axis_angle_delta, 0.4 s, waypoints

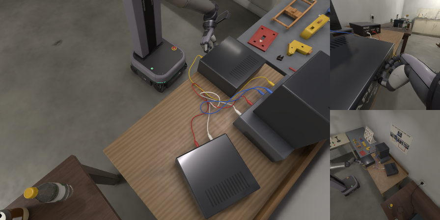R 561 -157 829, 70 -7 -71, -9 -100 0, 0, tips 13 31 87, 16 50 87, 6 37 57, -8 34 52. Base. Camera 808 -781 1560, -28 29 -92, 75 66 -2

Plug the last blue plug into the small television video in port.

position: 1.6 0.0 0.1; rotation: 0.07 -0.13 0.99 0.4; gripper: 0.9; thumb: 0.1 -0.6 0.3; index: -0.1 0.5 0.5; middle: 0.0 0.0 -0.1; ring: 0.0 0.1 -0.3
base: 0.0 0.0 0.0
